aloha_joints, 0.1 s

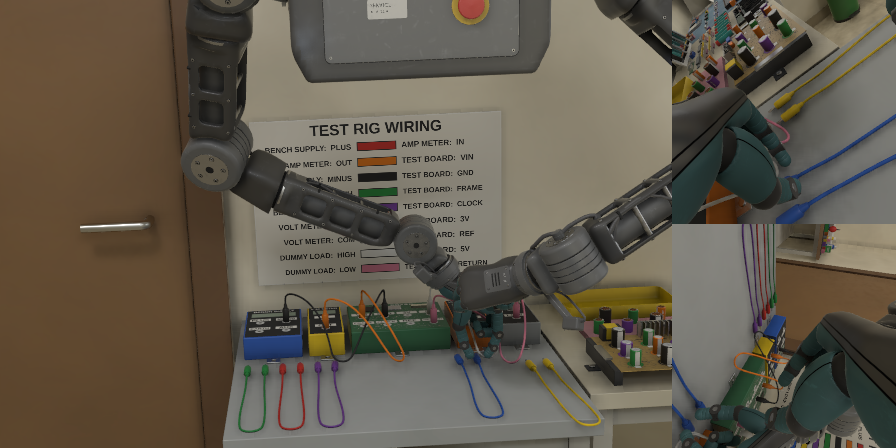R joints -10 53 -97 113 -96 -55 37, 85 -100 142, 86 -1 -51, 0 100 -2, 14, tips 15 26 125, 15 67 125, 6 43 75, -10 40 66. L joints 32 13 -104 85 29 -30 3, 192 -122 27, 0 1 -100, 1 100 1, 6, tips 15 -32 124, 15 -62 125, 7 -44 74, -10 -41 66. Torso joints 589. Base. Camera -1296 153 610, 97 -3 -23, -4 -100 -4
[0.556, 0.235, -1.808, 1.480, 0.501, -0.532, 0.047, 0.06, 0.015, -0.032, 0.124, 0.015, -0.062, 0.125, 0.007, -0.044, 0.074, -0.010, -0.041, 0.066, -0.174, 0.926, -1.687, 1.971, -1.672, -0.958, 0.644, 0.14, 0.015, 0.026, 0.125, 0.015, 0.067, 0.125, 0.006, 0.043, 0.075, -0.010, 0.040, 0.066, 0.589, 0.000, 0.000, 0.000]

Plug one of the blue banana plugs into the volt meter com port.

[0.553, 0.222, -1.816, 1.437, 0.515, -0.502, 0.032, 0.07, 0.015, -0.032, 0.124, 0.016, -0.062, 0.125, 0.007, -0.044, 0.074, -0.010, -0.041, 0.066, -0.174, 0.926, -1.687, 1.971, -1.672, -0.958, 0.644, 0.14, 0.015, 0.026, 0.125, 0.015, 0.067, 0.125, 0.006, 0.043, 0.075, -0.010, 0.040, 0.066, 0.589, 0.000, 0.000, 0.000]
